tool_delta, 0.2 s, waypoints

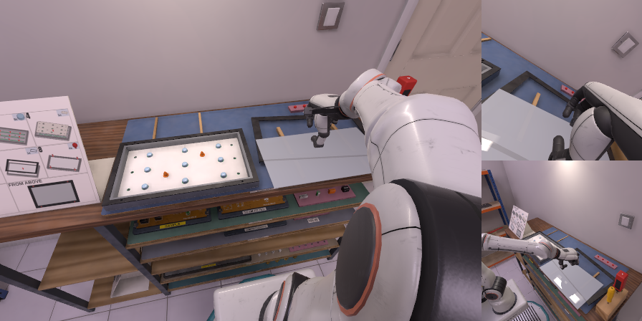R 241 457 567, -1 99 14, -2 -14 99, 27, tips 23 33 154, 23 100 156, 8 62 105, -14 57 94, -30 55 85. Base. Head -11 46. Camera 538, 0 72 70, 100 0 0

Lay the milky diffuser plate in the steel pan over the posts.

R481505500485500498499t500500500i500500500m500500500r500499500l500500500
